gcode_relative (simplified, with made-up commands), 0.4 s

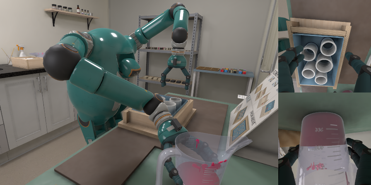R 593 -408 913, 75 -50 -42, 55 83 -1, 100, tips 0 -60 146, 12 56 147, -12 57 147. L 388 31 1011, 0 -1 -100, 100 0 0, 99, tips 0 59 146, 12 -58 147, -12 -58 147. Base. Camera 631 -789 1214, -46 84 -28, 87 48 3

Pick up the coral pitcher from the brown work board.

T1 G91 G1 X0.1 Y0.6 Z17.3 A0.0 B0.0 C0.0 S82.4
T1 M100 (thumb) 0.0 23.4 -4.1
T1 M100 (index) 0.0 -18.9 -2.7
T1 M100 (middle) 0.0 -19.6 -2.8
T2 G91 G1 X0.0 Y0.0 Z0.0 A0.0 B0.0 C0.0 S99.9
